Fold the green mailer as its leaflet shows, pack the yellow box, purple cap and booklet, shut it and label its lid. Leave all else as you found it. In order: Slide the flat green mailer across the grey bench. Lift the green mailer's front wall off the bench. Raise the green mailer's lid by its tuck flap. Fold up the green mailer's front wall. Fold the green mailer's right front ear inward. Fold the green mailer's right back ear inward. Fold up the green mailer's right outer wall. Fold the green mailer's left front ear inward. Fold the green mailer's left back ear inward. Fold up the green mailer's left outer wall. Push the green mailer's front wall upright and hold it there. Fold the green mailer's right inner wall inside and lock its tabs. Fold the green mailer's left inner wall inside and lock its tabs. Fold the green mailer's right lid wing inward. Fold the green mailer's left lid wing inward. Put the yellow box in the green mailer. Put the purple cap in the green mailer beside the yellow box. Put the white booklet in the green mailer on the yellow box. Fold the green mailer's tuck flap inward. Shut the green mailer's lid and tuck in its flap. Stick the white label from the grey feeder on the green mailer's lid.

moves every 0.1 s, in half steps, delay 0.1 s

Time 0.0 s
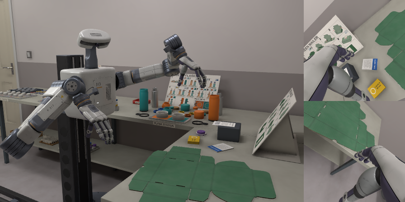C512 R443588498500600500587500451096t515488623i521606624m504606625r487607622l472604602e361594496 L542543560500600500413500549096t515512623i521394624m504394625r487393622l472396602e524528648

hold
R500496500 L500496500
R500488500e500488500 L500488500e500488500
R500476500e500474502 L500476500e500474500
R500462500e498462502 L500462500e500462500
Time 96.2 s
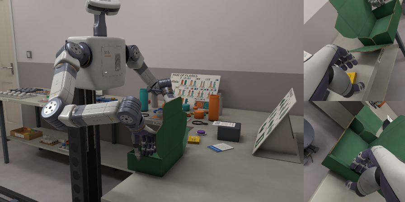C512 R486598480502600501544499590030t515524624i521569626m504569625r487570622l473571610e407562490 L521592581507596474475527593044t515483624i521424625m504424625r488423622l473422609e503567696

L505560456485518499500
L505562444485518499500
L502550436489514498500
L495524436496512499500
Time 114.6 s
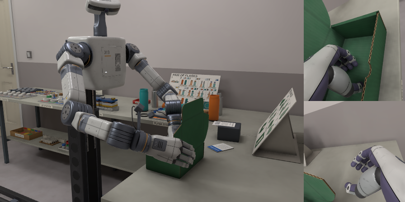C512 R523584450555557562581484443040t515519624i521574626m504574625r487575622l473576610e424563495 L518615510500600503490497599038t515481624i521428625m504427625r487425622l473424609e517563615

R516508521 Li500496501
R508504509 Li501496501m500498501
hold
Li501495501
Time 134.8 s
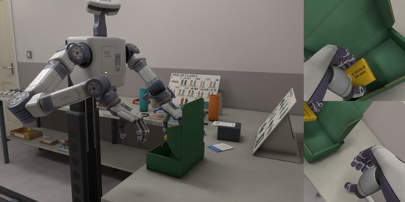C512 R480579466505600500599495487040t515519624i521575625m504574625r487575622l473576610e377555488 L521592514500600501416499555053t515489624i521422626m504422625r488422622l472426609e513562608

L515586491e505500503
L508580498e499506504
L502562502e499504504
L502536502e504496501
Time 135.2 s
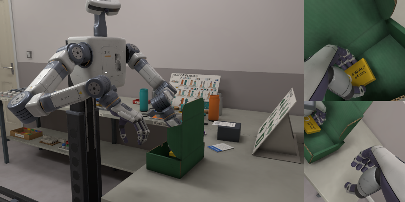C512 R480579466505600500599495487040t515519624i521575625m504574625r487575622l473576610e377555488 L525608510500600501416499554053t515489624i521422626m504422625r488422622l472426609e515560607

L500516500
L500508500
R500500500
hold
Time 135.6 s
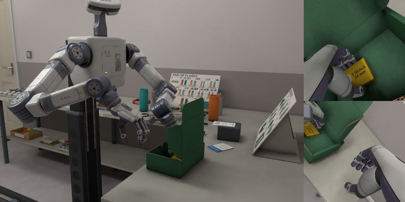C512 R480579466505600500599495487040t515519624i521575625m504574625r487575622l473576610e377555488 L525614510500600500416500554053t515489624i521422626m504422625r488422622l472426609e515559607

hold
Lt500494500i500503500m500502500r500501500
L500494500t501500500i500501500m500501500r500501500
L500474500t500502500i500498500m500498500r500498500l500498500
L500452500t500504500i500496500m500496500r500495500l500495500
L500430500t499509500i500488500m500487500r500487500l500486500
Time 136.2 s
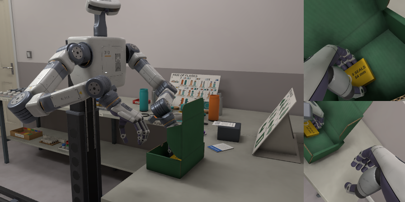C512 R480579466505600500599495487040t515519624i521575625m504574625r487575622l473576610e377555488 L525612510500600500416500554056t516492624i521421626m504421626r488422622l472426609e515559607

L497418505t499511500i500486500m500486500r500486500l500480498
L482416520t500506500i500490500m500490500l500485498e524478507
L465428540e524486520
L458444564e525500536
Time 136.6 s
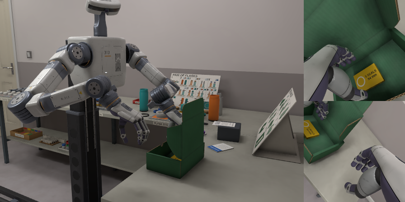C512 R480579466505600500599495487040t515519624i521575625m504574625r487575622l473576610e377555488 L524596512500600500416500554079t515501624i521407626m504407626r488407622l472406608e520555607

L464460583t500499500l500499500e527510552
L494480595e531512573
L528492600e536508591
L549502600e536504601
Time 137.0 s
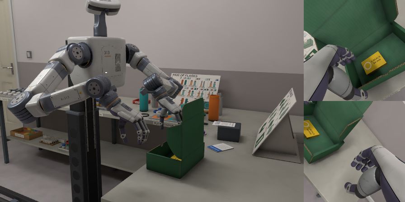C512 R480579466505600500599495487040t515519624i521575625m504574625r487575622l473576610e377555488 L517586527500600499416500554079t515500624i521407626m504407626r488406622l472405607e525556618

L552504598502498500500e531500602
L555506593500494500500e524496601
L557510591500492500500
L561516590502490500500
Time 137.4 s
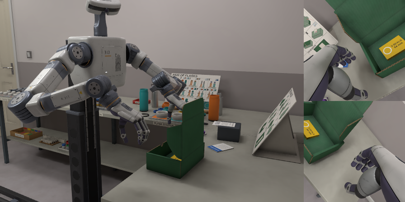C512 R480579466505600500599495487040t515519624i521575625m504574625r487575622l473576610e377555488 L528587548500600499415501553078t515500624i521407626m504407626r488406622l473406607e532556640

L563516589502488500500
L563516589500488502500
L562516587500488500500e500476594
L562516587500486500500
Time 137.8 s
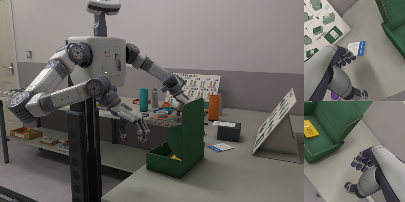C512 R480579466505600500599495487040t515519624i521575625m504574625r487575622l473576610e377555488 L541590567500600500411500546078t515500624i521407626m504407626r488406622l473406607e533554660

L560516588500486500500
L563516589500488500500
L562518586500488500500
L556530578500488500500
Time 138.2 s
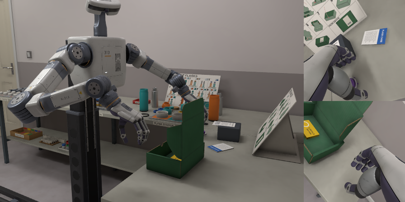C512 R480579466505600500599495487040t515519624i521575625m504574625r487575622l473576610e377555488 L554593586500600500407500537078t515500624i521407626m504407626r488406622l473406607e531548679

L546546566500490500500e484480550
L529556543
L514556520
L503546505502498500500
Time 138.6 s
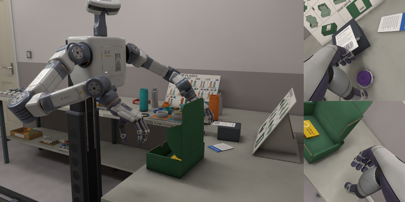C512 R480578466505600500599495487040t515519624i521575625m504574625r487575622l473576610e377555488 L564602599500600499405500531078t515500624i521407626m504407626r488406622l473406607e528545690

L502526500
L500512500
hold
hold
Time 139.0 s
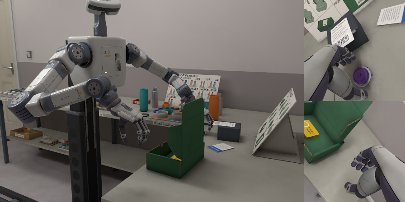C512 R480579466505600500599495487040t515519624i521575625m504574625r487575622l473576610e377555488 L564608600500600500405500530078t515500624i521407626m504407626r488406622l473406607e527547690

Lm500499499
Lt500493500i500504499m500505499r500505500l500506502
L502504500t500487500i500510500m500512500r500511500l500512502
L502510502i500511500m500512500r500511500l500512501
L500518502t500488500i500512500m500512500r500511500l500509500
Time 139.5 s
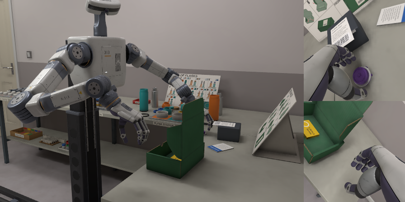C512 R480579466505600500599495487040t515519624i521575625m504574625r487575622l473576610e377555488 L564609600500600500405500530068t515494624i521411625m504412625r488411622l473412610e527547690

L500524502t500489500i500511500m500512500r500512500l499509499
L500524502t500490500i500512500m500512500r500512500l499511500
L500522500t500491500i500511500m500505500r500511500l500505500
L500516500t500502500i500501500m500501500l500504500
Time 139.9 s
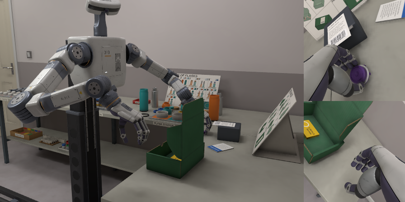C512 R480579466505600500599495487040t515519624i521575625m504574625r487575622l473576610e377555488 L565613601500600500405500530040t515481624i521425626m504427625r488426622l472426609e526549689

L498514500t500495499i500501499r500503500
Lt501489498i500503499m500501500
Lt501484497i500506499m500502500
hold
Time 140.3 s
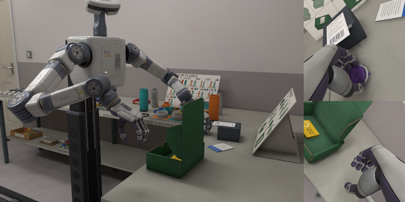C512 R480578466505600500599495487040t515519624i521575625m504574625r487575622l473576610e377555488 L565614601501600500405501530039t515482624i521427625m504428624r488432622l472430609e526549689

Lt501484497i499507499m501504500r500501500l500502500
Lm501505500
Lt501485497
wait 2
L498506502
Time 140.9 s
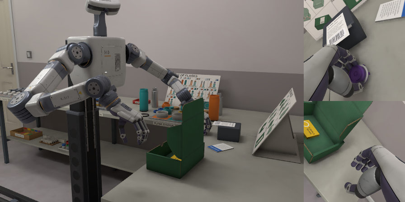C512 R480579466505600500599495487040t515519624i521575625m504574625r487575622l473576610e377555488 L565614600501600500405501530038t515481624i521427625m504428624r488433622l472431609e526549689

L498498502
L500484502
L500470500
L500458500
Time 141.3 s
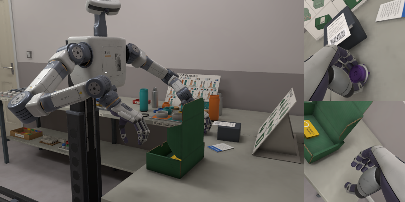C512 R480579466505600500599495487040t515519624i521575625m504574625r487575622l473576610e377555488 L565612601500600500405500530039t515480624i521426626m504427625r488433622l472431609e526549689

L498460500
L500470500
L502482500
L502492500
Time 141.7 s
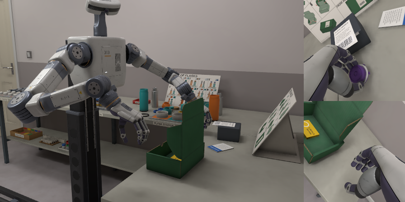C512 R480578466505600500599495487040t515519624i521575625m504574625r487575622l473576610e377555488 L565605601500600500405500530039t515480624i521426626m504427625r488433622l472431609e527546690

Le504492501
hold
hold
hold
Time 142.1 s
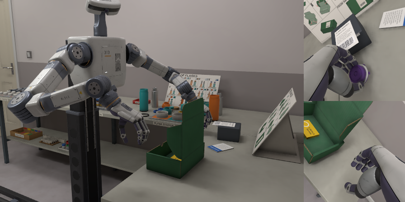C512 R480579466505600500599495487040t515519624i521575625m504574625r487575622l473576610e377555488 L565604601500600500405500530039t515480624i521426626m504427625r488433622l472431609e527545690

L500488498
L495476495
L486460480500504500500
L472454461500506500500
L457460437500508500500
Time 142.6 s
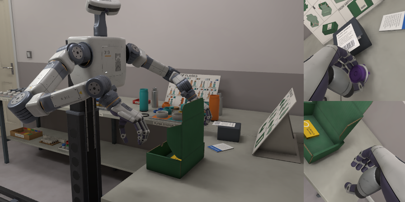C512 R480579466505600500599495487040t515519624i521575625m504574625r487575622l473576610e377555488 L563599599500600500405500531039t515480624i521426626m504427625r488433622l472431609e528544690

L443474420500512500500
L437482411500514500500e517530423
L437484409500512500500e518526415
L437484411500512500500
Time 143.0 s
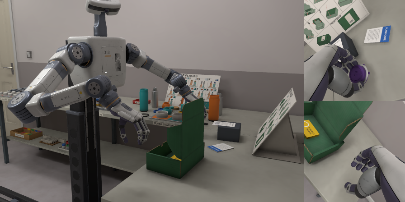C512 R480579466505600500599495487040t515519624i521575625m504574625r487575622l473576610e377555488 L553593584500600500408500539039t515480624i521426626m504427625r488433622l472431609e532549677

L437484411500514500500
L440484412500514500500
L437484411500512502500
L437486411500512500500e497510403
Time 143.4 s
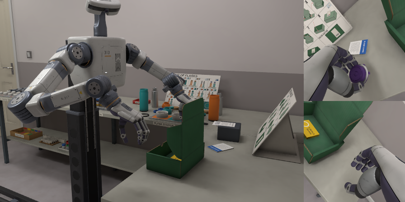C512 R480579466505600500599495487040t515519624i521575625m504574625r487575622l473576610e377555488 L540589565500600500412500547039t515480624i521426626m504427625r488433622l472431609e533554658

L437488411500510500500e493504402
L441490408498508500500e484504399
L444494405e476504399
L446498405500502500500e469502398
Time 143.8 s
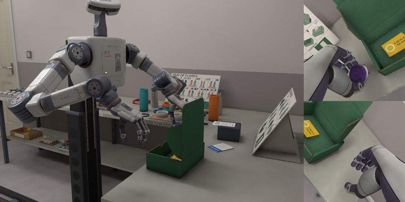C512 R480579466505600499599495487040t515519624i521575625m504574625r487575622l473576610e377555488 L527587546500600500415500553039t515480624i521426626m504427625r488433622l472431609e531556637

L448498404e464498401
L450500402500502500500e460492404
L456506401498506500500e458488411
L476514399498514498500e467480425
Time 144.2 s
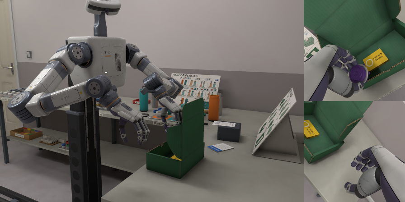C512 R480579466505600500599495487040t515519624i521575625m504574625r487575622l473576610e377555488 L516586525500600501416499554039t515480624i521426626m504427625r488433622l472431609e524555615

L493522395498524498500e482458432
L506530399500530500500e494436438
L514538405500530500500e493434442
L513556432498522500500e482470459
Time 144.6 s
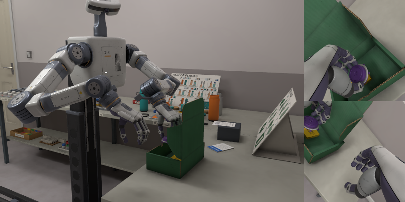C512 R480578466505600499599495487040t515519624i521575625m504574625r487575622l473576610e377555488 L512591504500600501425500566039t515480624i521426626m504427625r488433622l472431609e519547600

L507574464498512500500e474510481
L504582487e473530495
L502580500e478530500
L502556502498500500500e484524503
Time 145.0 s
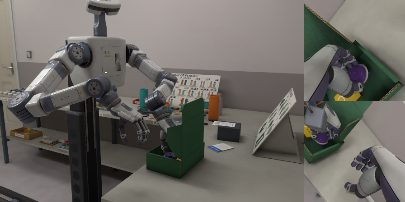C512 R480579466505600500599495487040t515519624i521575625m504574625r487575622l473576610e377555488 L514605493500600501433499574039t515480624i521426626m504427625r488433622l472431609e514545593

L500532500e490514502
L500516500
L500510502
hold
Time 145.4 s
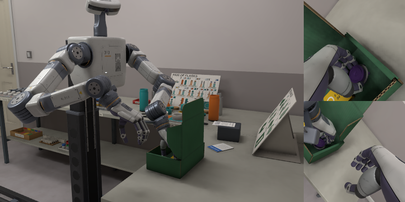C512 R480579466505600500599495487040t515519624i521575625m504574625r487575622l473576610e377555488 L514613494500600500433500574039t515480624i521426626m504427625r488433622l472431609e511549593

hold
hold
L502506502t500493499i500504499m500503500
L502500502t500499500i500499500m500500501
L500480502t500502500i500498500m500498500r500498500l500498500
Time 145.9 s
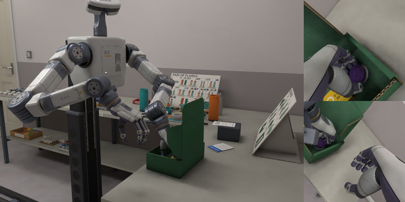C512 R480579466505600500599495487040t515519624i521575625m504574625r487575622l473576610e377555488 L514613494501600500433501574039t515481624i521426626m504427625r488433622l472431609e511549593

L500454502t500504500i500496500m500495500r500495500l500495500
L500428500t500510500i500489500m500489499r500484500l500484500
L499418506t500518500i500483500m500482500r500478500l499477498
L496420531t500514500i500486500m500486500l500481498e545466524
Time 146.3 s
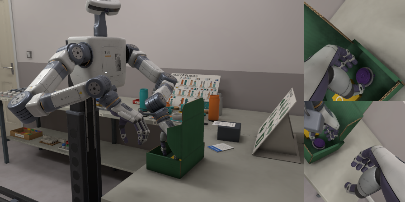C512 R480579466505600500599495487040t515519624i521575625m504574625r487575622l473576610e377555488 L514602494500600500433500574053t515487624i521419626m504419625r488423622l472421610e514546594

L494434560t500508500r500489499e560466543
L493450585i500499500e564480563
L491464600e558494574
L503478606500494502500r500499500e551502580
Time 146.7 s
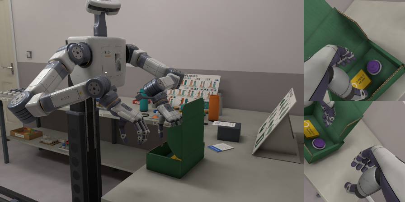C512 R480579466505600500599495487040t515519624i521575625m504574625r487575622l473576610e377555488 L513589507500600499433501574075t515498624i521408626m504408625r488408621l472406608e525540602

L517484607500488502500
L535494603502480502500
L548500598502476500500
L554504597502476500500e529500584
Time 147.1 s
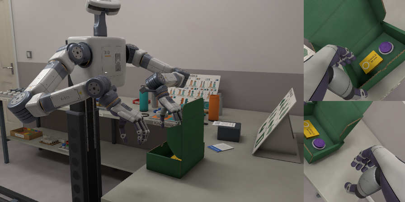C512 R480579466505600500599495487040t515519624i521575625m504574625r487575622l473576610e377555488 L517586529500600499425501567075t515498624i521408626m504408625r488408621l472406608e535541620

L559504592502480502500e527492586
L575506571502494502500e523488585
L591512545502508500500e518484580
L605516524500520500500e516478568
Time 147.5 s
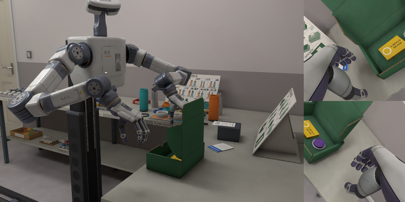C512 R480578466505600500599495487040t515519624i521575625m504574625r487575622l473576610e377555488 L531587546500600500420500560075t515498624i521408626m504408625r488408621l472406608e540540638

L610518509500528500500
L609518503500530500500
L611516502500530500500
L609516505500530500500
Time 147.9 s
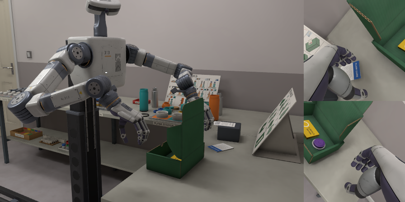C512 R480579466505600500599495487040t515519624i521575625m504574625r487575622l473576610e377555488 L554591548500600501433499574075t515498624i521408626m504408625r488408621l472406608e543536649

L607518503498530498500
L590522502498526498500e503488493
L570526502500520498500
L543524500500512498500
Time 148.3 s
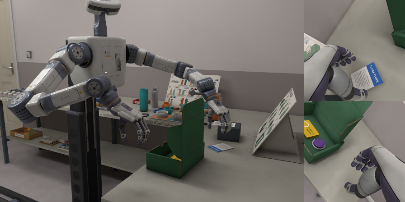C512 R480578466505600499599495487040t515519624i521575625m504574625r487575622l473576610e377555488 L575595549500600500449500586075t515498624i521408626m504408625r488408621l472406608e543533650

L518520500
L504510501500502500500
hold
hold
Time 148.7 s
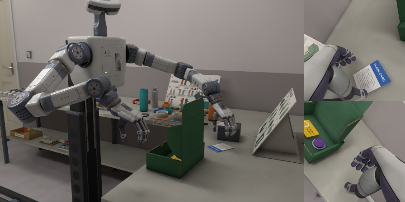C512 R480579466505600500599495487040t515519624i521575625m504574625r487575622l473576610e377554488 L579598549500600500453500588075t515498624i521408626m504408625r488408621l472406608e543534648

hold
Li500499500m500501500
Lt500503500i498496500m500512499r500507500l500501501
Lt500508500i496491499m501532484r500532490l502519503
Lt500512499i495488498m502545461r502550467l506546492
Lt500511499i496490498m502534454r502543450l507554466
